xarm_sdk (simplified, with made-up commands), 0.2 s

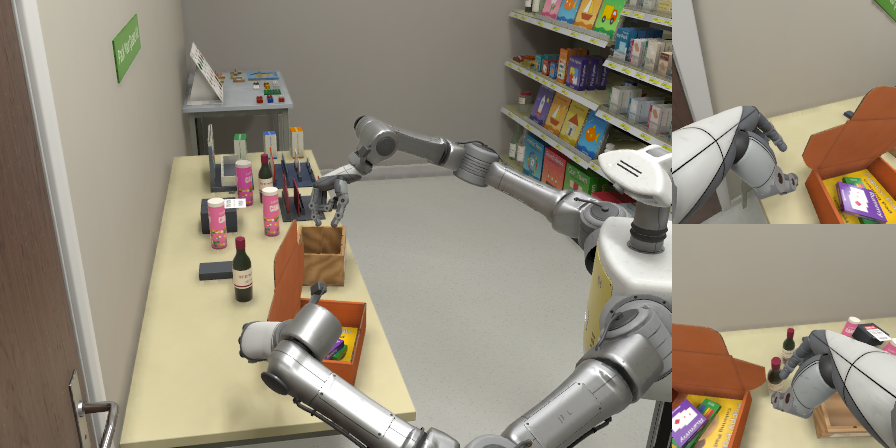R 738 -155 240, 1 48 -88, 99 -15 -7, 12, tips 15 31 134, 17 70 135, 7 47 79, -11 43 71. L 734 287 175, 4 -70 -71, -100 -7 1, 23, tips 14 -23 134, 17 -78 135, 7 -47 81, -11 -44 71. Base. Camera 373 1322 907, 21 -89 -41, -98 -22 -1
right.set_servo_cartesian([737.5, -155.0, 239.7, -175.2, -28.4, 79.3])
right.set_gripper_position(95)
right.move_thumb(15.3, 30.6, 133.8)
right.move_index(16.8, 70.1, 135.0)
right.move_middle(6.9, 46.7, 79.2)
right.move_ring(-10.7, 43.3, 70.6)
left.set_servo_cartesian([734.4, 286.6, 174.9, 178.9, -44.5, -85.1])
left.set_gripper_position(189)
left.move_thumb(14.1, -23.4, 133.7)
left.move_index(16.5, -78.1, 135.5)
left.move_middle(7.0, -47.2, 80.5)
left.move_ring(-11.1, -43.8, 71.5)
base.move(0.0, 0.0, 0.0)

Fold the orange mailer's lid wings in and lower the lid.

right.set_servo_cartesian([768.4, -141.5, 233.8, -178.5, -31.9, 79.3])
right.set_gripper_position(133)
right.move_thumb(14.7, 27.9, 134.4)
right.move_index(15.8, 73.4, 135.4)
right.move_middle(6.9, 46.9, 80.3)
right.move_ring(-10.7, 43.3, 71.7)
left.set_servo_cartesian([748.8, 280.9, 182.4, 179.7, -44.8, -85.6])
left.set_gripper_position(187)
left.move_thumb(14.0, -23.1, 133.7)
left.move_index(16.5, -78.0, 135.5)
left.move_middle(7.0, -47.2, 80.7)
left.move_ring(-11.0, -43.8, 71.6)
